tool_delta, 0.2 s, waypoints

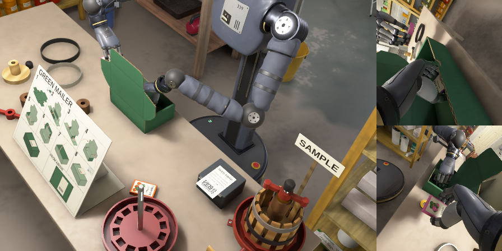R -205 1020 1311, 1 100 0, 64 0 -77, 48, tips 16 13 124, 21 76 125, 4 76 125, -12 76 121, -27 72 109. L -67 1121 1148, -25 94 -23, 69 1 -73, 64, tips 15 -8 125, 21 -89 125, 4 -85 126, -13 -86 122, -27 -87 109. Base. Camera 1140, 7 73 68, 100 -10 0

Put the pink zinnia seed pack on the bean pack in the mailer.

R500500500500500500485t500512499i500494499m499496499r499498500l500500500 L498500493500500500503t500502500i500501500m500498500r500497500l500499500 B500500500
